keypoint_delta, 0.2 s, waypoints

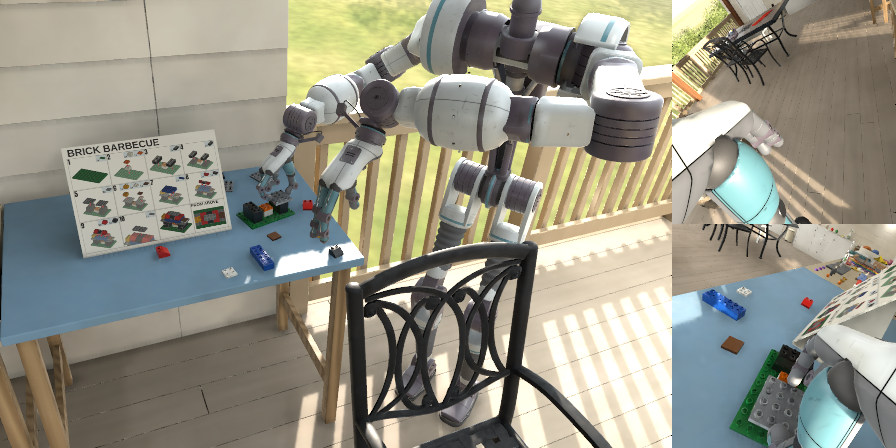R -119 972 1593, 9 99 -14, -77 -2 -63, 34, tips 24 22 137, 24 96 138, 9 56 79. L 47 677 1041, 0 100 0, 54 0 84, 119, tips 21 13 152, 30 -130 154, 6 -130 154. Base. Camera 1803, 4 56 83, 100 -7 0

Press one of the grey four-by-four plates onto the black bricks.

R500494500504499503496499497t500497504i500503504m500500501 L500500500 B500500500
